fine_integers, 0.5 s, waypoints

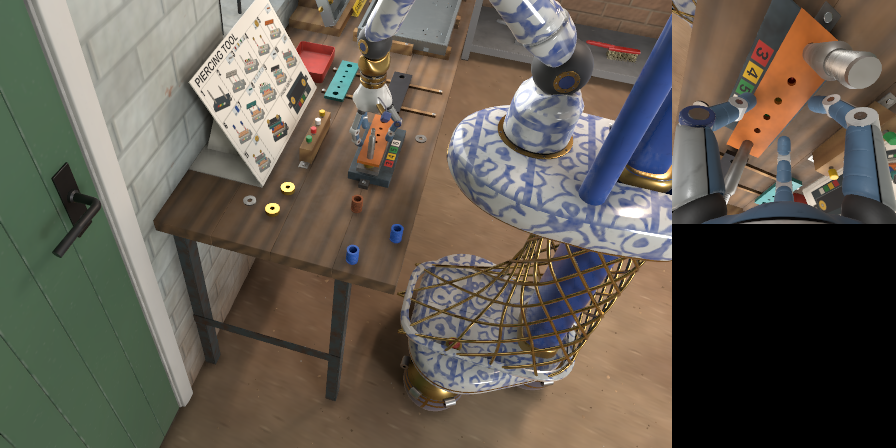R 422 -36 832, -6 1 -100, 100 6 -6, 66, tips 0 -43 146, 33 21 146, -35 20 146. Base. Camera 231 1048 1745, 15 -64 -75, -96 -29 5
42169,-3559,83219,-21144,-22529,593,6563,0,-4336,14629,3252,2077,14632,-3504,2032,14598,0,0,0

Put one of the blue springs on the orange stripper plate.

42078,-3546,84090,-21129,-22528,598,7621,0,-4677,14629,4052,2377,14632,-4053,2321,14620,6,-5,-1
